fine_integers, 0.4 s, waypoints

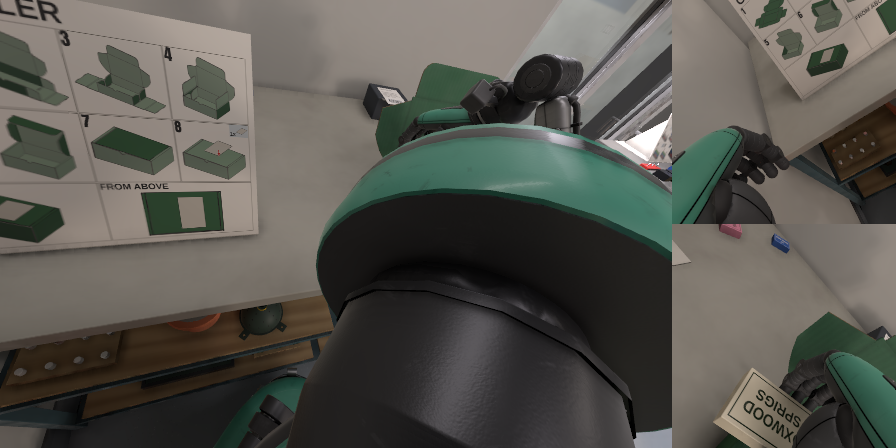R 156 -539 911, -7 2 -100, 87 -49 -7, 49, tips 16 14 124, 21 79 125, 4 78 125, -12 78 122, -28 90 109. L 439 219 966, -2 2 -100, -77 64 2, 62, tips 15 -8 124, 21 -86 125, 4 -85 125, -13 -86 121, -27 -88 109. Base. Head -62 42. Camera 155 -74 1166, 15 -66 -74, -85 -47 24
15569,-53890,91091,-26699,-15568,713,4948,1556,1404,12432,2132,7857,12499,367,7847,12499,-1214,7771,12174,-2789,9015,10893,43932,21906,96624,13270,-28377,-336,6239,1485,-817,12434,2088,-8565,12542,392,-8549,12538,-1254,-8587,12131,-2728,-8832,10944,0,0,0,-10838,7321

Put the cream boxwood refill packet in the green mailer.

10472,-58383,85971,-29210,-11489,176,3516,1489,3204,12136,2112,7007,12390,379,7326,12400,-1174,7392,12114,-2782,9026,10901,43950,21904,96618,13277,-28373,-305,6251,1501,-774,12422,2089,-8500,12552,394,-8497,12540,-1252,-8532,12128,-2730,-8789,10943,6,30,7,-10830,7325
